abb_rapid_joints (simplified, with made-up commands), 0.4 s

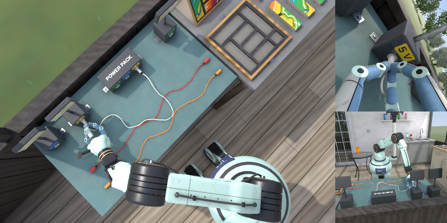R joints -38 55 101 49 -60 43, 586 290 865, 93 -7 -35, 11 -88 46, 1, tips 0 -9 146, 5 3 144, -8 7 147. Torso joints 279. Base. Camera 292 104 1914, 10 -10 -99, -69 -73 0
MoveAbsJ [-37.8,55.1,101.3,48.6,-60.3,43.4], v10, fine, tool0;
g_MoveTo 0.9;
Set_thumb [0.0,-9.1,146.1];
Set_index [4.8,3.1,144.4];
Set_middle [-8.2,6.7,146.8];
Set_torso [278.8];
Set_base [0.0,0.0,0.0];

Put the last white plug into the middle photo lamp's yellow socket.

MoveAbsJ [-37.5,51.9,104.8,46.2,-58.4,43.7], v40, fine, tool0;
g_MoveTo 8.9;
Set_thumb [0.0,-13.6,146.5];
Set_index [12.1,7.0,146.6];
Set_middle [-12.4,6.5,146.8];
Set_base [-0.2,0.0,0.0];
